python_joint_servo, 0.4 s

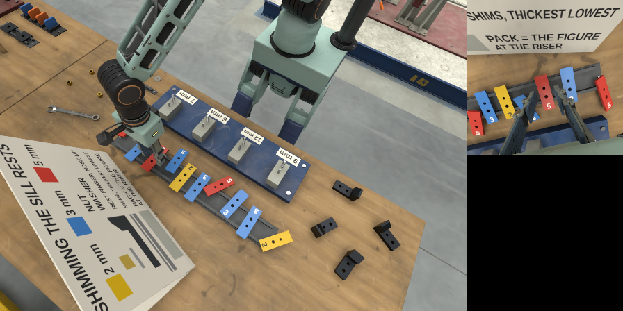R joints 9 45 -9 88 9 48 -21, 571 -142 40, 1 0 -100, 0 -100 0, 42. Torso joints 381. Base. Camera 752 194 689, -43 -20 -88, -55 83 8
arm.servo_j([0.155, 0.778, -0.152, 1.535, 0.149, 0.835, -0.363])
arm.gripper.move(0.042)
torso.move(0.381)
base.move(0.000, 0.000, 0.000)

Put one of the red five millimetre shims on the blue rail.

arm.servo_j([0.157, 0.788, -0.149, 1.539, 0.150, 0.820, -0.364])
